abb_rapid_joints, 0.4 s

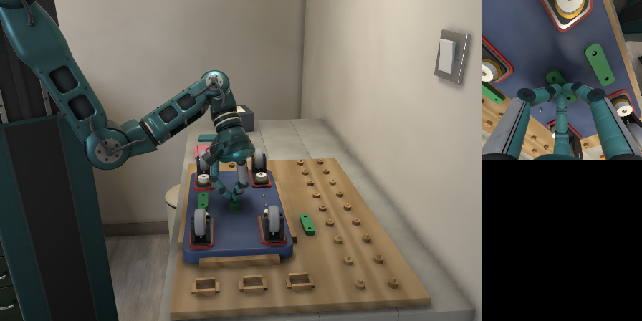R joints -79 13 104 -42 -107 -111, 219 346 875, 1 2 -100, -99 12 -1, 3, tips 0 -9 152, 9 5 152, -8 5 152. Torso joints 705. Base. Camera 922 -137 1323, -75 53 -40, 59 81 -1
MoveAbsJ [-79.0,13.2,103.9,-42.4,-107.3,-110.7], vmax, fine, tool0;
g_MoveTo 2.8;
Set_thumb [0.0,-9.3,151.9];
Set_index [8.6,5.0,151.8];
Set_middle [-8.5,4.9,151.9];
Set_torso [705.1];
Set_base [0.0,0.0,0.0];

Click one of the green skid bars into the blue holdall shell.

MoveAbsJ [-79.0,13.2,104.1,-42.1,-107.8,-111.2], vmax, fine, tool0;
g_MoveTo 37.5;
Set_thumb [0.0,-30.1,152.5];
Set_index [25.2,14.5,152.6];
Set_middle [-25.0,14.4,152.7];
Set_torso [703.7];
Set_base [-0.1,0.0,0.0];
